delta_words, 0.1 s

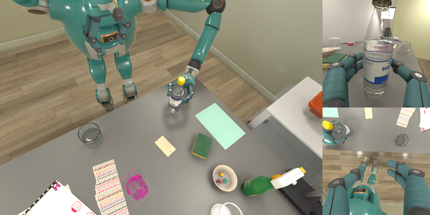R -118 310 413, 0 100 0, -76 0 -65, 49, tips 0 -34 146, 12 33 147, -12 33 147. L 128 597 449, -44 0 -90, -90 -2 44, 53, tips 0 38 145, 12 -33 146, -12 -33 146. Camera 690, 8 84 54, 100 -9 0

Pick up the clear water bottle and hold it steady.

R right 12 down 8 near 3 tipnear 1 cw 1 tipright 1 open 1t500500500i500500500m500500500 L left 5 up 11 near 5 tipnear 1 tipright 1 close 16t500481496i500515497m500515497
